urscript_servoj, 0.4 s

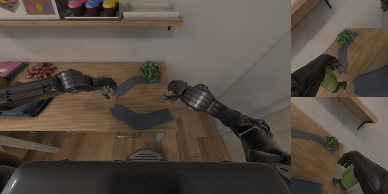R joints 39 40 -48 142 19 -100 60, 411 -135 1004, 22 2 -98, 97 6 22, 50, tips 15 15 124, 21 79 125, 4 79 125, -13 80 122, -28 81 109. L joints 80 66 -87 132 51 -63 55, 429 193 994, 5 -1 -100, -94 32 -5, 50, tips 15 -14 124, 21 -79 125, 4 -80 126, -12 -80 121, -27 -82 109. Torso joints 462. Base. Head 0 54. Camera 95 1 1421, 58 0 -81, 1 -100 0
servoj([0.6814, 0.6994, -0.8347, 2.4756, 0.3281, -1.7529, 1.0411]) # right
rq_move(123) # right
set_thumb([0.015, 0.015, 0.124]) # right
set_index([0.021, 0.079, 0.125]) # right
set_middle([0.004, 0.079, 0.125]) # right
set_ring([-0.013, 0.080, 0.122]) # right
set_little([-0.028, 0.081, 0.109]) # right
servoj([1.3992, 1.1535, -1.5156, 2.3002, 0.8913, -1.0948, 0.9605]) # left
rq_move(121) # left
set_thumb([0.015, -0.014, 0.124]) # left
set_index([0.021, -0.079, 0.125]) # left
set_middle([0.004, -0.080, 0.126]) # left
set_ring([-0.012, -0.080, 0.121]) # left
set_little([-0.027, -0.082, 0.109]) # left
set_torso([0.462])
set_base([0.000, 0.000, 0.0000])
set_head([0.0068, 0.9472])

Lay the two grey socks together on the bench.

rq_move(122) # right
set_middle([0.004, 0.080, 0.125]) # right
set_ring([-0.012, 0.079, 0.122]) # right
set_little([-0.027, 0.082, 0.109]) # right
servoj([1.3949, 1.1482, -1.5192, 2.2748, 0.9015, -1.0675, 0.9248]) # left
rq_move(112) # left
set_thumb([0.015, -0.011, 0.124]) # left
set_index([0.021, -0.083, 0.125]) # left
set_middle([0.004, -0.083, 0.126]) # left
set_ring([-0.012, -0.083, 0.121]) # left
set_little([-0.027, -0.085, 0.109]) # left
set_head([0.0010, 0.9485])
